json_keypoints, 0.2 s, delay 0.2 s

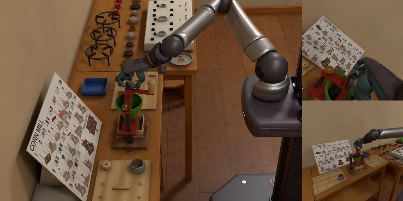R 589 23 229, 31 1 -95, 95 4 31, 5, tips 18 32 106, 20 60 108, 6 46 63, -10 43 56, -22 42 51. Base. Camera 390 1397 1279, 6 -78 -63, -100 -4 -5
{"arm": {"points": [552.3, 21.5, 342.8, 577.2, 22.7, 224.7, 601.2, 23.6, 232.5], "thumb": [18.2, 32.5, 106.4], "index": [19.8, 59.8, 108.0], "middle": [6.3, 45.6, 62.6], "ring": [-9.9, 43.1, 55.6], "little": [-21.7, 41.6, 50.9]}, "base": [0.0, 0.0, 0.000]}

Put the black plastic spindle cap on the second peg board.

{"arm": {"points": [585.5, 22.8, 348.4, 577.2, 22.5, 228.2, 597.1, 23.5, 228.5], "thumb": [19.2, 36.5, 104.4], "index": [19.8, 51.8, 104.0], "middle": [6.3, 45.5, 62.8], "ring": [-10.8, 43.7, 55.3], "little": [-21.2, 41.6, 51.2]}}
